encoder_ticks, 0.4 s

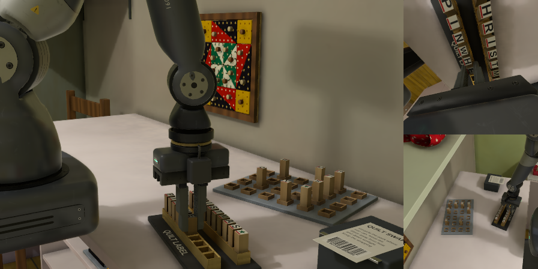R joints 25 41 125 1 14 76, 304 -110 49, 0 0 -100, 98 -19 0, 15. Torso joints 580. Base. Camera -77 -730 351, 53 82 -21, 84 -54 1
2327,2511,3473,2061,2207,2907,15,580,0,0,2048

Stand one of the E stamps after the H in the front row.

2329,2512,3472,2062,2209,2904,32,580,0,0,2048
